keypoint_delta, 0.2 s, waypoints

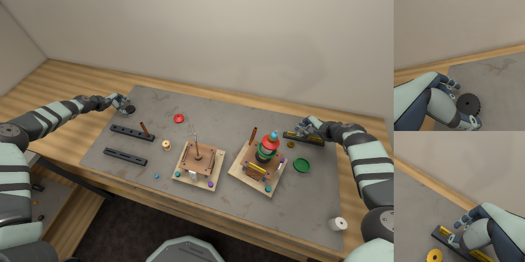R 344 617 390, -41 90 13, 32 1 95, 7, tips 13 26 104, 13 53 105, 5 36 61, -8 33 55. L -374 634 575, 54 84 5, 10 0 -99, 45, tips 13 0 104, 13 -78 105, 5 -37 62, -8 -34 55. Base. Camera 675, -6 83 55, 100 7 0

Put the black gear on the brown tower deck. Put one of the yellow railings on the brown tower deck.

R500509500499500496502500505t500497500i500503500m500500501r500500501 L500511501500500505500500496i500500500m500501499r500500500
